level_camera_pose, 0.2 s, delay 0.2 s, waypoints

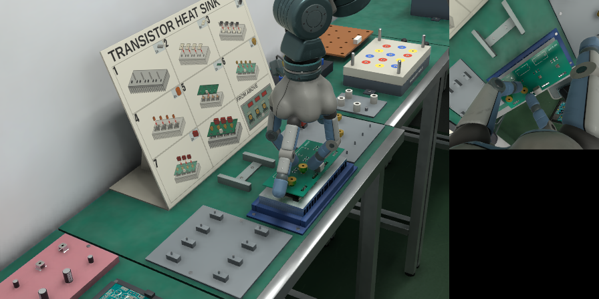R 98 574 911, 0 100 0, 92 0 -40, 15, tips 0 -17 157, 124 0 138, 0 17 158, -124 0 138. Camera 659, -3 51 86, 100 6 0
R524644478500600500592500460015t500500500i500500500m500500500r500500500

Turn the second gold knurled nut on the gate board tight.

R524644478500600500591500459006t500505500m500495500r501500501
